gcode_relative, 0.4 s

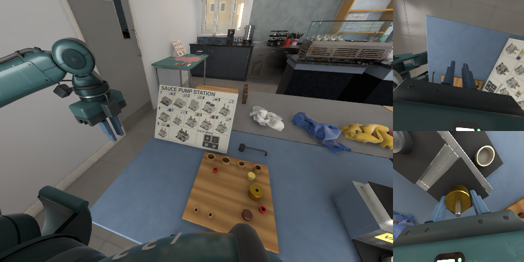R 426 -468 164, 0 0 -100, -84 55 0, 54. L 327 352 261, 0 0 -100, 100 -4 0, 17. Base. Camera 111 26 519, 74 24 -63, 30 -95 0

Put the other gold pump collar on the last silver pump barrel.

T1 G91 G1 X0.0 Y0.0 Z5.4 A0.0 B0.0 C0.0 S61.5
